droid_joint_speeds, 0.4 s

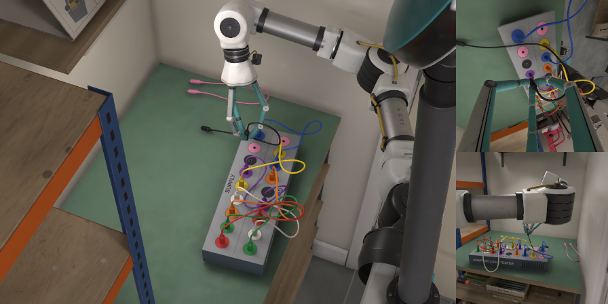R joints 101 71 -84 78 -70 111 51, 485 -405 158, -25 32 -92, -72 58 39, 7, tips 0 -11 197, 10 6 198, -7 5 197. Torso joints 248. Base. Camera 99 602 1486, 24 -56 -79, -92 -39 -1

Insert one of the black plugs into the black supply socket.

[-0.14, 0.06, -0.02, 0.09, -0.02, -0.16, -0.03, 0.94, 0.000, 0.000, 0.000, -0.001, 0.004, 0.000, 0.000, 0.000, 0.000, 0.000, 0.000, 0.000, 0.000]
